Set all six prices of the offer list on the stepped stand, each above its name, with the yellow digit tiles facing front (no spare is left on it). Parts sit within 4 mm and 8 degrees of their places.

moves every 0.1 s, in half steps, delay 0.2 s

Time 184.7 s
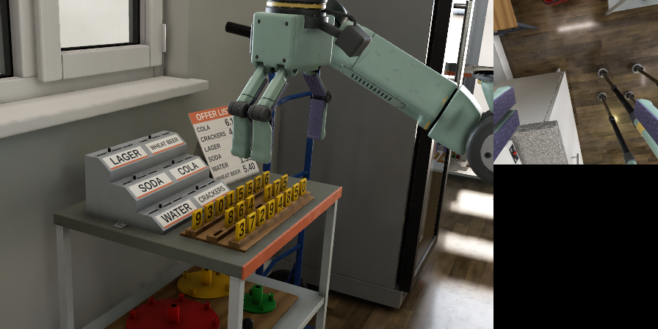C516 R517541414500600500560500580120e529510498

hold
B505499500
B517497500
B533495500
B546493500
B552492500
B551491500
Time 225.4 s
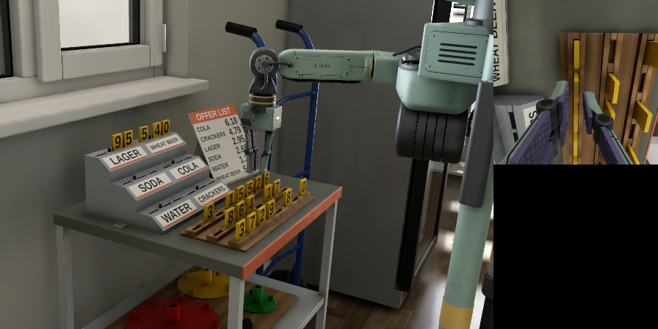C516 R515599593500600500589500454016e605537584

R500518498
R500536498
R500538500
R500526500
R500514500
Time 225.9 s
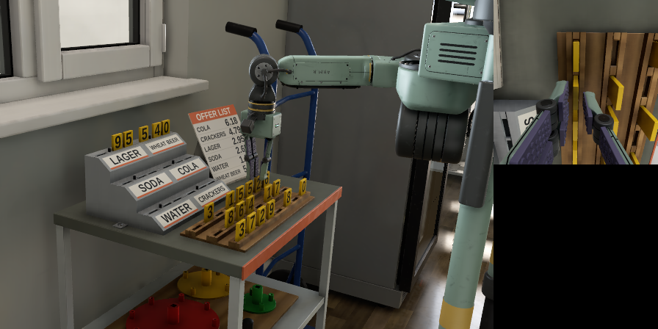C516 R515605593500600500589500454016e605540584

hold
hold
R500500500500500500484
hold
hold
hold
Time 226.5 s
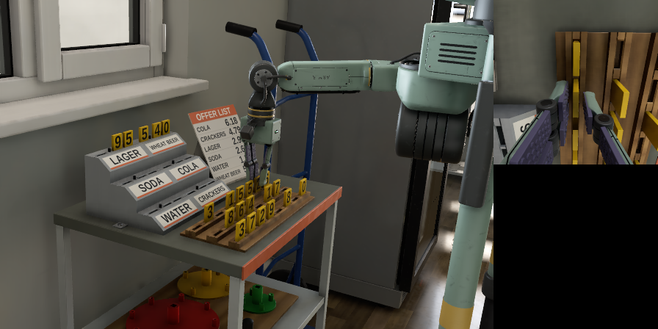C516 R515607593500600500589500454013e605541584

hold
hold
R500496500
R500480500
R500460500
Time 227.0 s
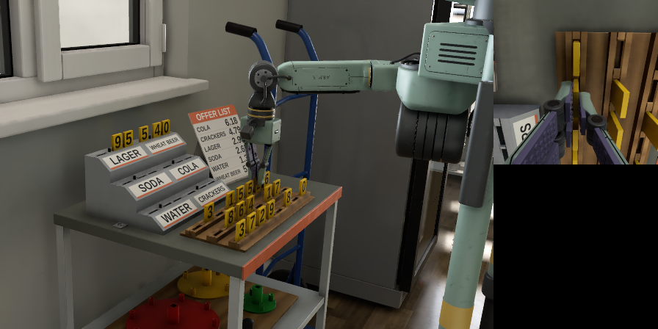C516 R515607593500600500589500454005e605541584

R498430500
R494406496
R480398487
R463402475
R447410468
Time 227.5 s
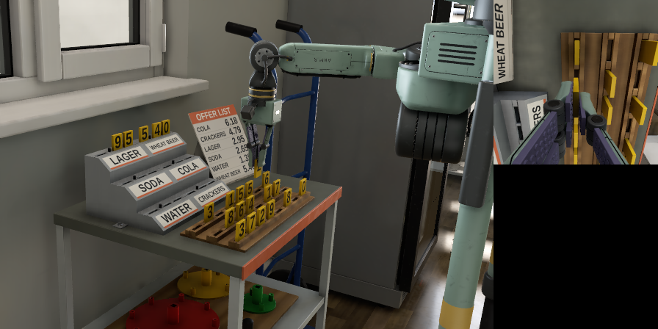C516 R514590593500600500589500454005e603531583

R435420460
R424428454
R418438453
R412448451
R408454449
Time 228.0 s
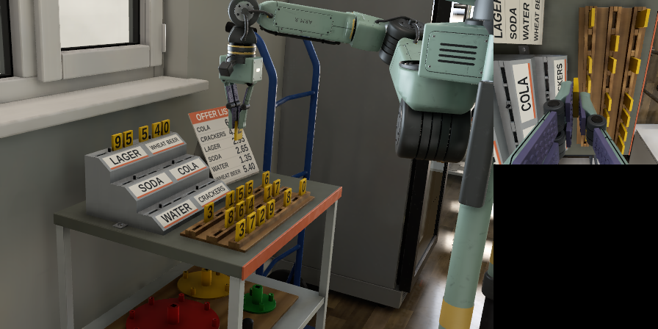C516 R498567582501600500589499454005e585519582

R408464449
R404470449
R400478451
R400486453
R398496453
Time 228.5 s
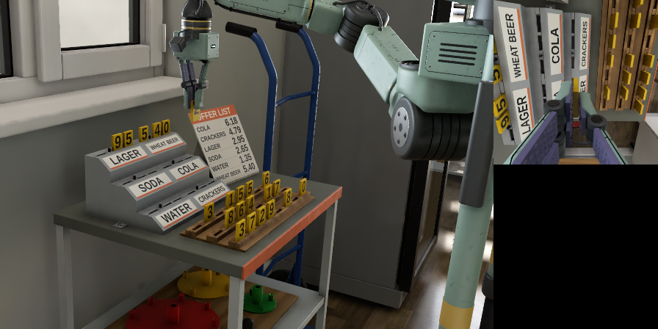C516 R470556567501600499589499454005e558514575

R397508457
R395524463
R401538471
R409556481
R422568493
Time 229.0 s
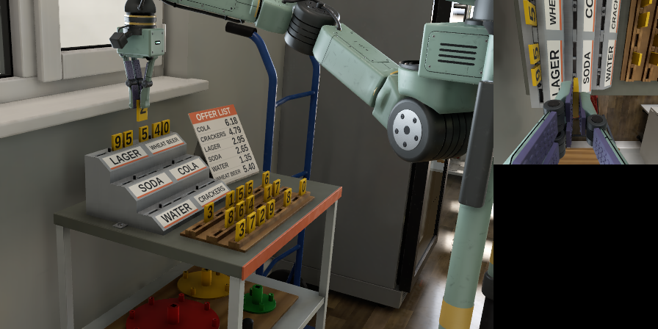C516 R445558557501600499589499454005e530518561

R446562504
R470546509
R488524508
R496508504
hold
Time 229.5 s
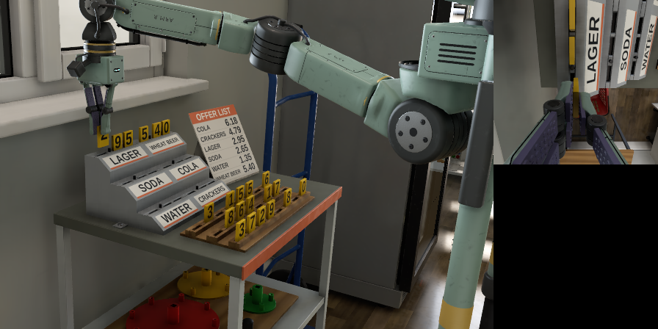C516 R430572555501600500589499454005e519526554

hold
R500512500
R500522500
R500526500
R500522500500500500510
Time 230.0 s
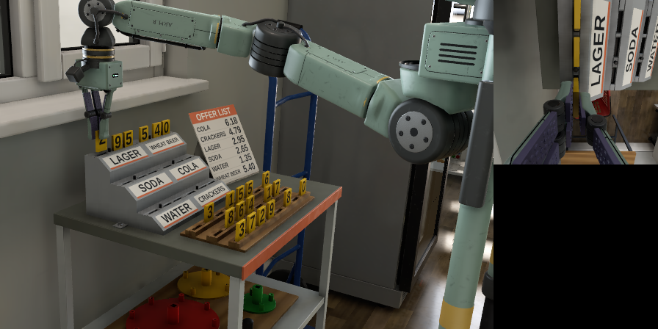C516 R430576556500600500589500454005e519527555

R500514500
hold
hold
R500496500
R500484500
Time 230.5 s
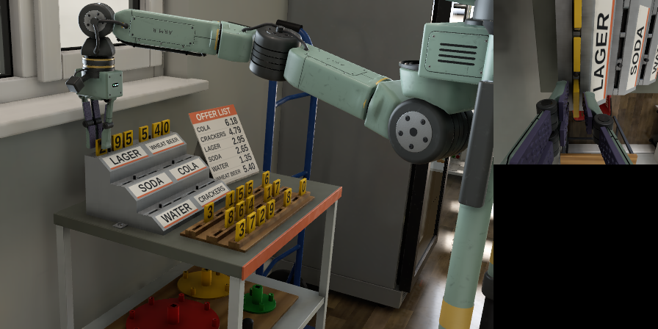C516 R430578556500600500589500454016e519528556

R500468500
R506456498
R518456495
R546472489
R571492480
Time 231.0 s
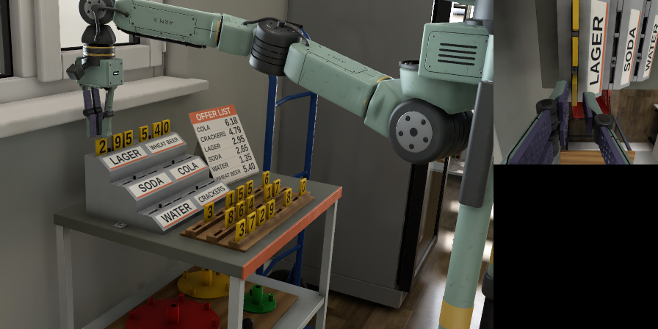C516 R431570555500600500589500454016e520524555

R587512477
R595524473
R599530473
R597532473
R595536473
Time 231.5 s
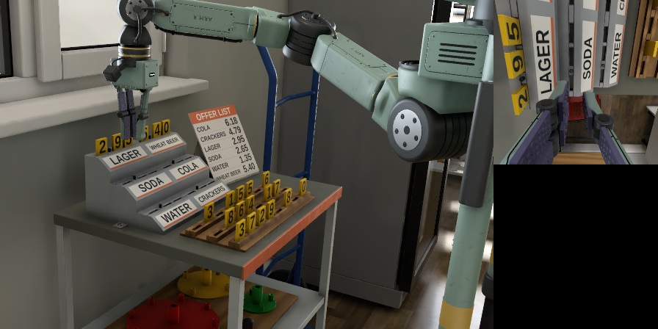C516 R454573549500600501589501455016e542521571

R595540473
R591542475
R591544475
R591548475
R585550475
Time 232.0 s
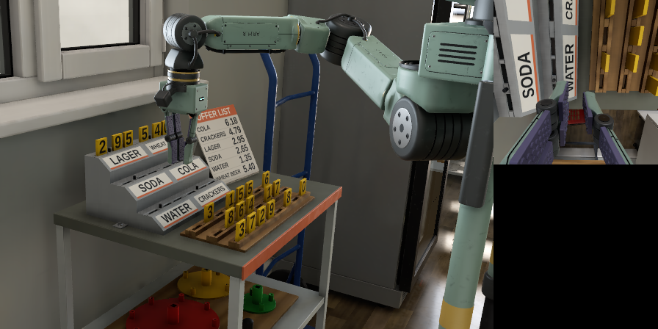C516 R479583542500600501589501455016e562522580

R579554477
R569554480
R550548484
R526536493
R510520498
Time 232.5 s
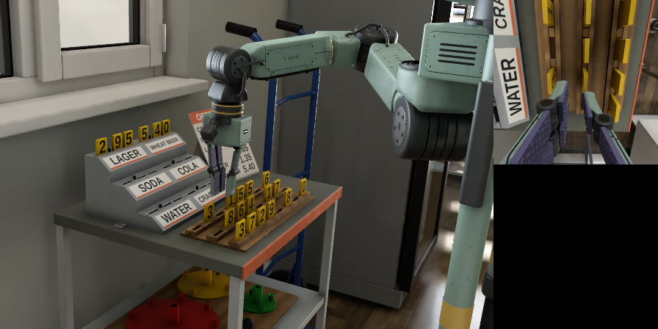C516 R499598537500600500589500455016e576527584

hold
hold
R500500500
R500504500
R500520500
R500536500
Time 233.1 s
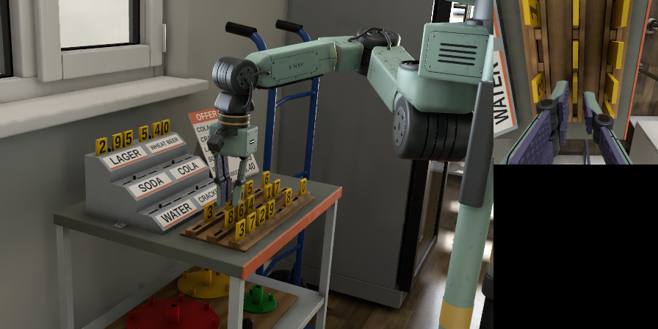C516 R500600536500600500589500454016e576528584

R500536500
R500524500
R500512500
hold
hold
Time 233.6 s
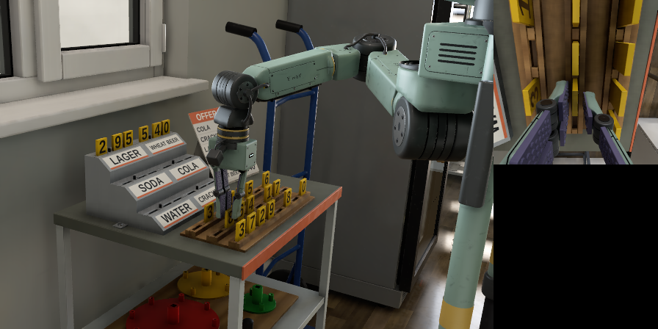C516 R500607536500600500589500454016e575531585

R498498500500500500484
hold
R500500500
hold
hold
hold
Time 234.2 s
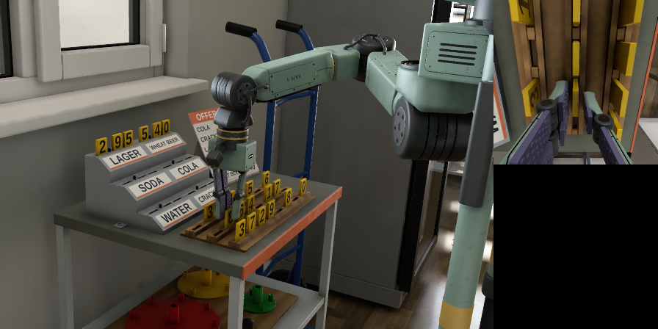C516 R500607536500600500589500454015e575531585

hold
hold
hold
hold
R500496500
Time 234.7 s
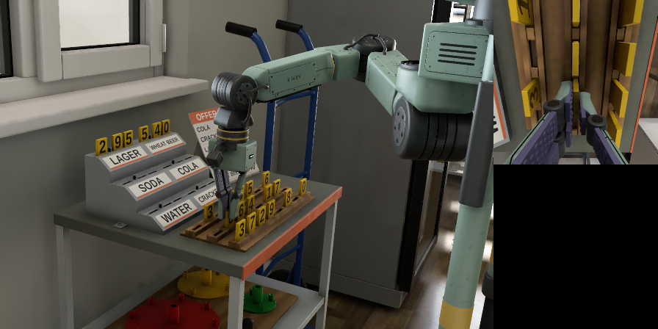C516 R500607536500600500589500454005e575531585

R500482500
R500460500
R500430502
R496406508
R489400526
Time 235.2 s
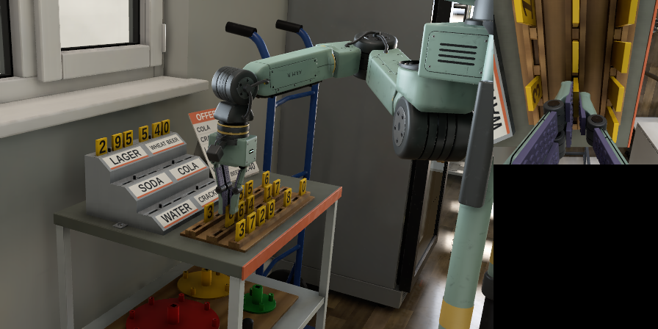C516 R500601536500600500589500455005e577527584

R480412549500500500500
R468430571
R461448589
R457472599
R455488602
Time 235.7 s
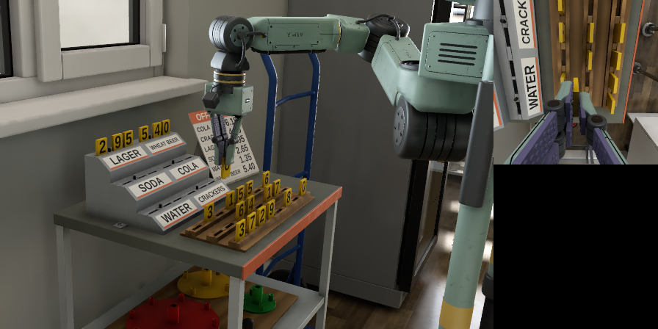C516 R495577549500600499589500454005e578520582

R453500604
R453508606
R455516602
R455522602
R457530597
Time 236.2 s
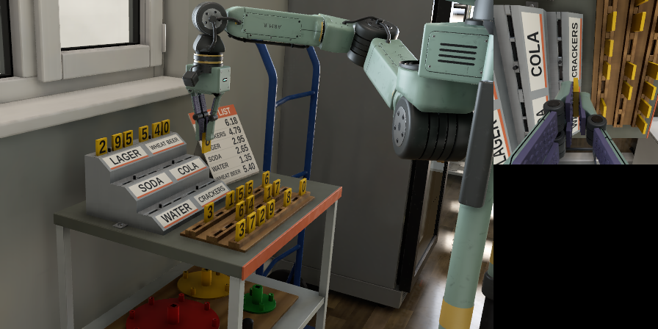C516 R482576576500600499589499454005e571525582

R459536593
R470536569
R481532541
R491520518
R496508506
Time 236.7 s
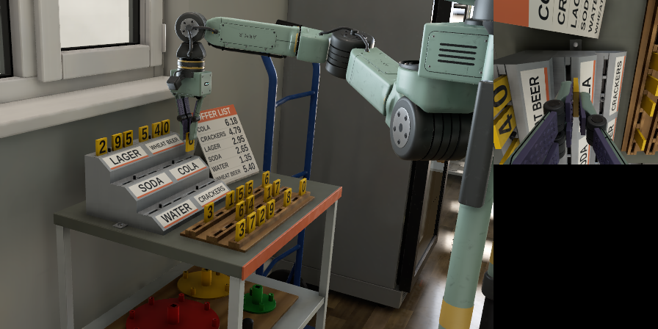C516 R473583598500600499589499454005e560531582

hold
hold
R502504500
R502510500
R502516500
